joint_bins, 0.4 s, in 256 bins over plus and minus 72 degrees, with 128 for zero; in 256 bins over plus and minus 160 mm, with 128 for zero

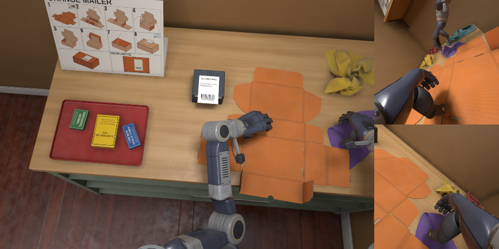R joints 30 75 -59 50 66 -61 -9, 721 -227 937, 7 7 -100, 94 34 9, 52, tips 15 13 124, 21 81 125, 4 80 125, -12 81 122, -28 83 109. L joints -37 53 57 83 7 -88 -63, 611 54 920, 23 -24 -94, -65 68 -33, 52, tips 16 -13 124, 21 -80 125, 4 -80 125, -12 -81 122, -27 -83 110. Torso joints 529. Base. Camera 191 168 1941, 32 12 -94, 37 -93 1

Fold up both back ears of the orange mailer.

140 116 134 147 145 125 100 139 128 128 128 128 128 128 128 128 128 128 128 128 128 128 128 142 126 140 126 147 126 110 138 128 128 128 128 128 128 128 128 128 128 128 128 128 128 128 129 128 128 128
